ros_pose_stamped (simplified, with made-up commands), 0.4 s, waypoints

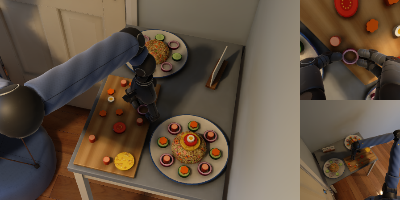R 525 -604 16, 1 2 -100, 1 100 2, 38, tips 0 -31 158, 15 29 160, -15 29 160. Base. Camera 54 -1270 1181, 36 48 -80, 81 -58 2
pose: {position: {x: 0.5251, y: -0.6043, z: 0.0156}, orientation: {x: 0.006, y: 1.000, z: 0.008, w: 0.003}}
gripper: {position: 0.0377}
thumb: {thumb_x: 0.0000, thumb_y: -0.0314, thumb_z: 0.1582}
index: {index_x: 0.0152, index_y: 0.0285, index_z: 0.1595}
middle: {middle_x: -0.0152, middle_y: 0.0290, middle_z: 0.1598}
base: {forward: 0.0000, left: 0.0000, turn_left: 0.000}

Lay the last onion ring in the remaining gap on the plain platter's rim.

pose: {position: {x: 0.5432, y: -0.5691, z: 0.0405}, orientation: {x: 0.031, y: 0.999, z: 0.009, w: 0.003}}
gripper: {position: 0.0227}
thumb: {thumb_x: 0.0000, thumb_y: -0.0286, thumb_z: 0.1574}
index: {index_x: 0.0152, index_y: 0.0266, index_z: 0.1588}
middle: {middle_x: -0.0152, middle_y: 0.0261, middle_z: 0.1589}
